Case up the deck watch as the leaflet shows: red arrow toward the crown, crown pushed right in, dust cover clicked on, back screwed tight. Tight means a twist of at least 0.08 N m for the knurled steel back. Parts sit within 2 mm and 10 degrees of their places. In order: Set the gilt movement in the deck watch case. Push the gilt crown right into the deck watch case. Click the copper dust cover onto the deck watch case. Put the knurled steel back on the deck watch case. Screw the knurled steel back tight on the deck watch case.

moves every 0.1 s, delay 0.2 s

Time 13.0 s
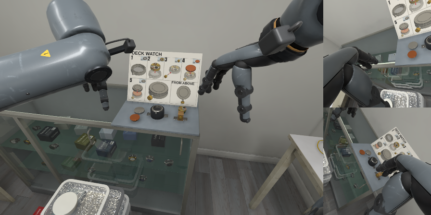C536 R534549322500600500455501589096t517487622i529606624m506607625r482607621e612559294 L458559349500600501544501410096t517513622i529394623m506393625r482393621e402536267 E474536

hold
E510503
E534510
E567520
E600529
E622536
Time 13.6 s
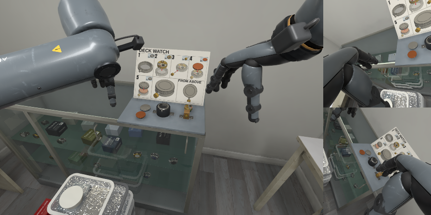C538 R545548318500600499466501594096t517487622i529606624m506607625r482607621e618558281 L472559354500600501534501406096t517513622i529394623m506393625r482393621e407536279 E480538

E630538
E620535
E594528
E558517
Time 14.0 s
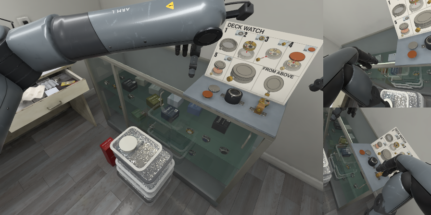C547 R584545285500600499518501598096t517487622i529606624m506607625r482607621e629555217 L539555353501600500482501402096t517513622i529394623m506393625r482393621e445532321 E510547

hold
hold
hold
hold
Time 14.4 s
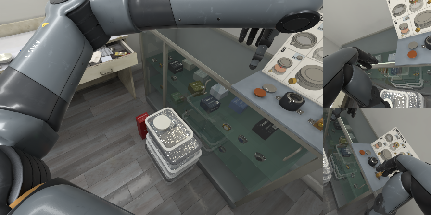C550 R593543269500600499537501593096t517487622i529606624m506607625r482607621e624554192 L562554344501600500463501407096t517513622i529394623m506393625r482393621e464531331 E522550

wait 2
R500499500 L500499500
R500495500e500495500 L500495500e500495500
R500487500e500488500 L500487500e500487500
R499480500e500480500 L499479500e500480500
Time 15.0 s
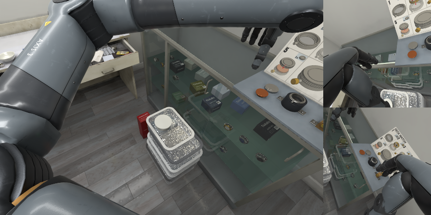C550 R593543268500600499537501593096t517487622i529606624m506607625r482607621e624553192 L563554344501600500462501407096t517513622i529394623m506393625r482393621e465531331 E522550

R499475499e500475500 L499475499e500477500
R499472499e500473500 L499473499e501476499
R500477500e500478501 L500477500e501479500
R500480500e500480500 L500480500e500480500
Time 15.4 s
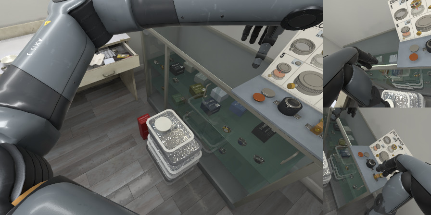C550 R593542268500600499537501593096t517487622i529606624m506607625r482607621e624552192 L563553344501600500462501407096t517513622i529394623m506393625r482393621e465530331 E522550

R500484500e500483499 L500484500e499481501
R500490500e500489499 L500490500e499486501
hold
hold
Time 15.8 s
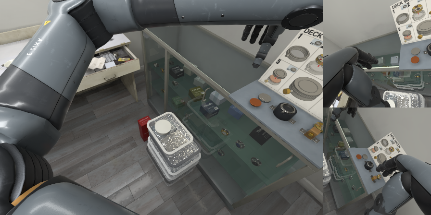C550 R593543268500600499537501593096t517487622i529606624m506607625r482607621e623554192 L563554344501600500462501407096t517513622i529394623m506393625r482393621e465531331 E522550

hold
hold
hold
B502500497
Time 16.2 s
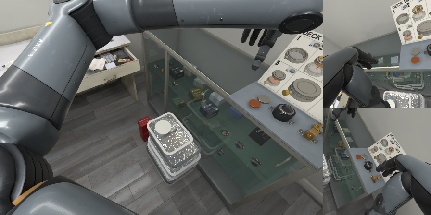C550 R593544268500600499537501593096t517487622i529606624m506607625r482607621e623554192 L563555344501600500462501407096t517513622i529394623m506393625r482393621e465531331 E522550

B507500489
B514500477
R502501502 L502501502 B521499464
L504502503 B527499453
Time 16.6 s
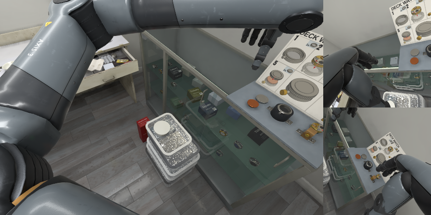C550 R593543268500600500537500593096t517487622i529606624m506607625r482607621e625554193 L563554344501600501462501407096t517513622i529394623m506393625r482393621e466532332 E522550

B532498445
B537498438
R501500499 B542497431
L501499499 B545497427
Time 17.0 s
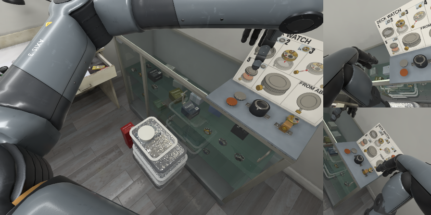C550 R593544268500600499537501593096t517487622i529606623m506607625r482607621e624554192 L563555344501600500462501407096t517513622i529394623m506393625r482393621e465531331 E522550

B547497423
B547496422
R502500500 B548496421
B547496423
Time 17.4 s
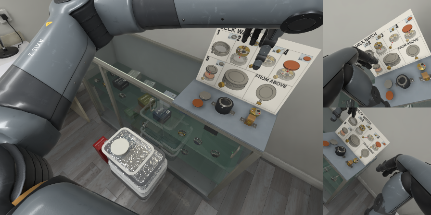C550 R593544268500600499537501593096t517487622i529606623m506607625r482607621e624554191 L563554343501600500462501407096t517513622i529394623m506393625r482393621e465531330 E522550

B545497428
B542497432
B537497439
B532498447
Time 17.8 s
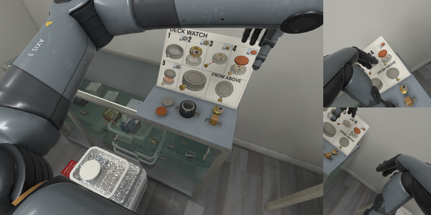C550 R594544268500600499537501593096t517487622i529606623m506607625r482607621e623554191 L563555343501600500462500407096t517513622i529394623m506393625r482393621e465531330 E522550

B527498457
L498499498 B521499468
R498499499 B514499477
L497499499 B507499489
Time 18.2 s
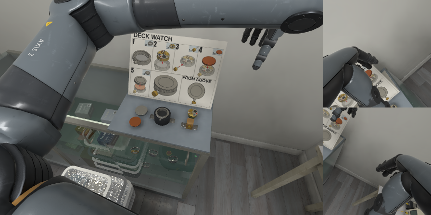C550 R594544268500600499537501593096t517487622i529606623m506607625r482607621e623554191 L563555343501600500462500407096t517513622i529394623m506393625r482393621e464531330 E522550

R496499499 L496498499
hold
L498499498
hold
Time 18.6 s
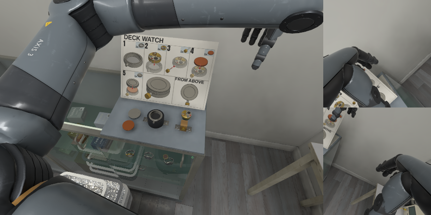C550 R593544268500600499537501593096t517487622i529606623m506607625r482607621e624554192 L563554344501600500462501407096t517513622i529394623m506393625r482393621e465531331 E522550

hold
hold
hold
hold
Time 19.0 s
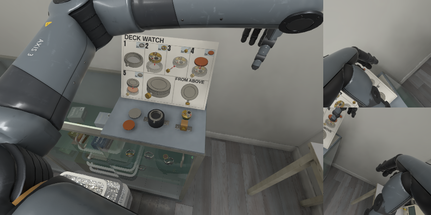C550 R593544268500600499537501593096t517487622i529606623m506607625r482607621e623554192 L563555344501600500462501407096t517513622i529394623m506393625r482393621e464531331 E522550

B500500500
hold
Lr501511502
Lr504542495
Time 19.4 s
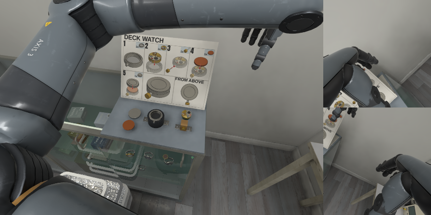C550 R593544268500600499537501593096t517487622i529606623m506607625r482607621e624554192 L563554344501600500462501407096t517513622i529394623m506393625r482393621e465531331 E522550

Lr505563468
Lr504552450
Lr501524456
hold
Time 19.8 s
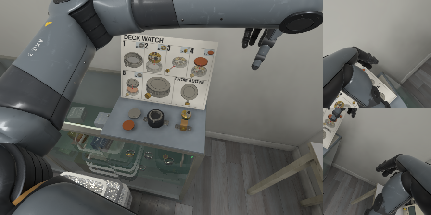C550 R593544268500600499537501593096t517487622i529606623m506607625r482607621e623554192 L563554344501600500462501407096t517513622i529394623m506393625r487456592e465531331 E522550

Lr500501493
Lr500499495
R500504508501500500500t500505502i499494501m500494500r501494500 L495507502500503500500t500494502i499506501m500506500
R500510521502499499500t500511502i499489501m500488500r501488500 L487519504500507500500t500489502i499511501m500512500
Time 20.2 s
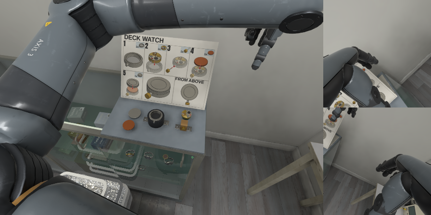C550 R593544268500600499537501593096t517487622i529606623m506607625r482607621e624554192 L563554344501600500462501407096t517513622i529394623m506393625r487461569e465531331 E522550

R500516534502499499500i499489501m500488500r501488500 L478530507500510500500t500488502i499511501m500512500
R500520543503499498500t500511500i499488500m500488500r501489500 L473536509500513500500t500488500i499512500m500512500
R500522547504499498500t500510500i499488500m500488500r501488500 L470540510500515500500t500491499i499510500m500511500
R501523547505498498500t500510500i499489500m500488500r501488500 L470541509500515500500t500492499i500504500m500505500
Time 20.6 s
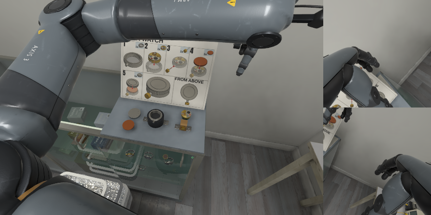C550 R594550281501600502536498593077t517499624i528593625m506593625r483593621e624549193 L555566346501600501450501414076t517500624i528407625m506406625r487459567e452539333 E522550

R501522547505498499500t500511500i499489500m500488500r501488500 L471541508499515500500i500503500m500504500e456519494
R502522546505499499500t500510500i499488500m500488500r501488500 L472541508499516500500t500496500i500502500e458516491
R502522546506499498500t500509500i499488500m500488500r501488500 L471541508500516499500t500491501i500505500m500505500r500500498e459515488
R502522546506499498500t500509500i499488500m500488500r501488500e466424519 L470541509500515499500t500497500i500501500m500501500r500501500
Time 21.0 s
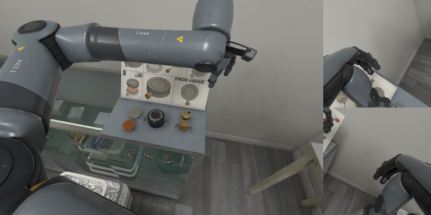C550 R594560301503600507534493594049t517512624i526578625m506578625r485578621e621531195 L543584350501600501431501428062t517492623i527414625m506414625r487459567e434548330 E522550

R501522547505499499500t500509500i499487500m500488500r501488500e466437534 L470541510500514500500t500502500
R500523548505498499500t500510500i499491500m500489500r501489500e473457545 L473542511500514500500r500500501
R502523548506498499500t500511500i499493500m500494500r501494500e483478548 L478543513500512499500
R504523547506498499500t500512500m500496500r500496500e493495548 L483544515500510500500
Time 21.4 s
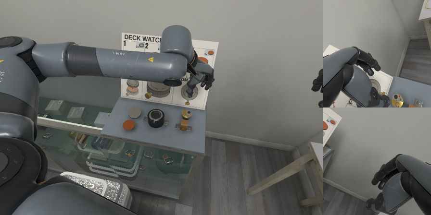C550 R596569321506599513532486594024t517523624i525563625m506563625r486563621e608503208 L531601354501600501417502445059t517490624i527415625m506415625r487460567e421553325 E522550

R503521542505498500500t500508498i499493498m500497499e499505543 L491539515500507500500
R502517535504499500500t500502500i500499500m500499500e501509535 L498532514
R500511523t500504499i500499499m500499499e501509522 L501521510
R499504510t500501500i500503500m500501500 L501509504500500500500
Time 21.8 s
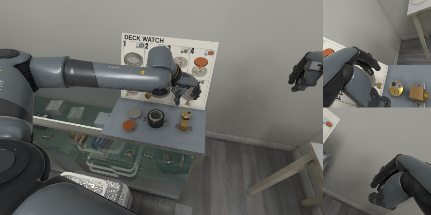C550 R596579339506598518530481594008t517533623i524556624m506559624r486559621e605504226 L526618361502600501411502454060t517492624i527415625m506415625r487460567e418558323 E522550

Rt500501500i500502500
Rm500500501
hold
hold
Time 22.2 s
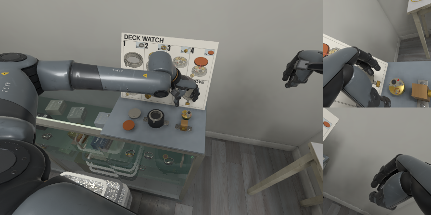C550 R596580342506598519530480593009t517534623i525559624m506560625r486559621e606504229 L526620362502600501411502454060t517492624i527415625m506415625r487460567e419559323 E522550

hold
hold
hold
R500499500
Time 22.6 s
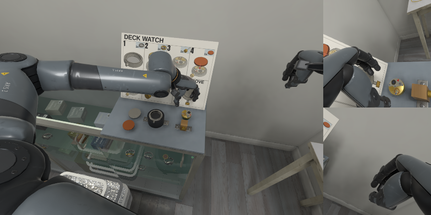C550 R596580341506598519530480593009t517534623i525559624m506559625r486559621e606504229 L526620362502600501411502454060t517492624i527415625m506415625r487460567e418559323 E522550

hold
hold
L503509499
L506518498
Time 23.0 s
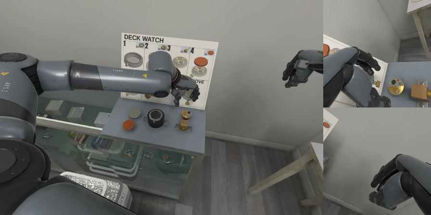C550 R596579342506598519530480593009t517534623i525559624m506559625r486559621e606505229 L526620362502600501411502454060t517492624i527415625m506415625r487460567e419559323 E522550

L508525496
L508527496
R500500499 L506528497
L503524498
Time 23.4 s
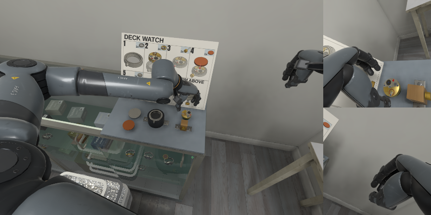C550 R596580342506598519530480593009t517534623i525559624m506559625r486559621e606504229 L529630361501600501411501454060t517492624i527415625m506415625r487460567e422565324 E522550

L501519499
L500513500
L499507500
hold
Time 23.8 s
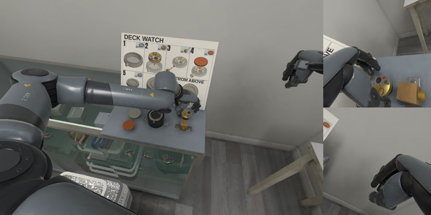C550 R596580342506598519530480593009t517534623i525559624m506559625r486559621e606504229 L530638361501600501411502454060t517492624i527415625m506415625r487460567e423571323 E522550

hold
Lt500496500i500502500m500503500
Lt500494500i500504500m500505500
Li500504500m500505500
Lt500495500i500505500m500505500
Lt500496500i500505500m500505500
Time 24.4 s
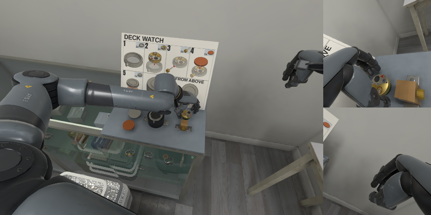C550 R596580342506598519530480593009t517534623i525559624m506559625r486559621e606504229 L530639360502600501411502454053t517488624i527418625m506418625r487460567e423571323 E522550

Li500505500m500505500
Lt500497500i500505500m500505500
Lt500496500i499505500m500505500
Li499505500m500501500
